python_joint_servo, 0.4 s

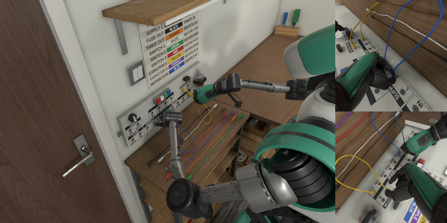R joints 39 40 -43 120 18 -70 -43, 552 -146 184, 75 -46 -48, 35 89 -31, 8, tips 15 31 125, 15 63 125, 6 43 74, -10 41 66, -21 39 59. L joints 54 30 -57 90 40 -50 -64, 635 72 113, 80 21 -56, -3 95 32, 0, tips 13 -36 124, 16 -58 125, 6 -45 66, -10 -42 59, -21 -41 53. Torso joints 283. Base. Camera 26 596 831, 56 -54 -63, -74 -66 -9
right.servo_j([0.679, 0.700, -0.748, 2.099, 0.315, -1.221, -0.746])
right.gripper.move(0.008)
right.move_thumb(0.015, 0.031, 0.125)
right.move_index(0.015, 0.063, 0.125)
right.move_middle(0.006, 0.043, 0.074)
right.move_ring(-0.010, 0.041, 0.066)
right.move_little(-0.021, 0.039, 0.059)
left.servo_j([0.938, 0.530, -0.994, 1.570, 0.690, -0.867, -1.113])
left.gripper.move(0.000)
left.move_thumb(0.013, -0.036, 0.124)
left.move_index(0.016, -0.058, 0.125)
left.move_middle(0.006, -0.045, 0.066)
left.move_ring(-0.010, -0.042, 0.059)
left.move_little(-0.021, -0.041, 0.053)
torso.move(0.283)
base.move(0.000, 0.000, 0.000)

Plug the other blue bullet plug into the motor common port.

right.servo_j([0.679, 0.700, -0.748, 2.098, 0.316, -1.219, -0.747])
right.gripper.move(0.007)
right.move_middle(0.006, 0.043, 0.073)
left.servo_j([0.974, 0.521, -1.010, 1.530, 0.752, -0.885, -1.189])
left.move_thumb(0.015, -0.051, 0.119)
left.move_index(0.019, -0.042, 0.119)
left.move_middle(0.006, -0.045, 0.063)
left.move_ring(-0.010, -0.043, 0.056)
left.move_little(-0.021, -0.042, 0.052)
